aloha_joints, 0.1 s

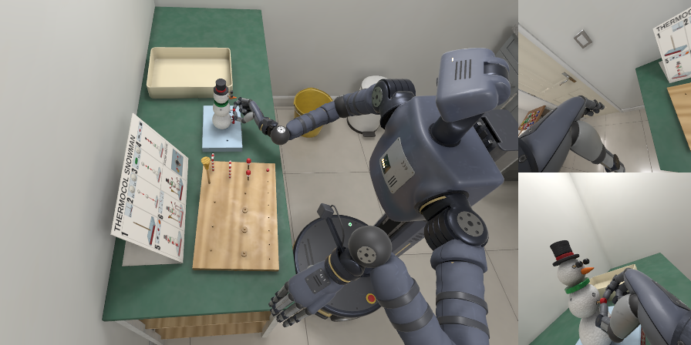R joints 1 40 -21 106 -52 -75 150, 549 -446 118, 92 -26 -29, -13 -91 39, 2, tips 18 33 106, 18 56 108, 7 44 68, -9 41 60, -21 40 55. L joints 96 69 -65 124 72 -105 70, 462 316 349, 0 0 -100, -92 -38 0, 96, tips 15 12 123, 21 -106 124, 4 -106 125, -13 -107 122, -28 -104 102. Torso joints 691. Base. Camera 619 469 1090, -12 -53 -84, -99 11 7
[1.672, 1.198, -1.127, 2.170, 1.265, -1.825, 1.222, 1.00, 0.015, 0.012, 0.123, 0.021, -0.106, 0.124, 0.004, -0.106, 0.125, -0.013, -0.107, 0.122, -0.028, -0.104, 0.102, 0.025, 0.705, -0.372, 1.851, -0.908, -1.314, 2.626, 0.02, 0.018, 0.033, 0.106, 0.018, 0.056, 0.108, 0.007, 0.044, 0.068, -0.009, 0.041, 0.060, -0.021, 0.040, 0.055, 0.691, 0.000, 0.000, 0.000]

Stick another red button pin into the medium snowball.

[1.672, 1.198, -1.128, 2.170, 1.265, -1.825, 1.222, 1.00, 0.015, 0.012, 0.123, 0.021, -0.106, 0.124, 0.004, -0.106, 0.125, -0.013, -0.107, 0.122, -0.028, -0.104, 0.102, 0.026, 0.707, -0.370, 1.849, -0.905, -1.311, 2.626, 0.00, 0.018, 0.034, 0.105, 0.019, 0.053, 0.107, 0.007, 0.044, 0.068, -0.010, 0.041, 0.060, -0.021, 0.040, 0.055, 0.691, 0.000, 0.000, 0.000]
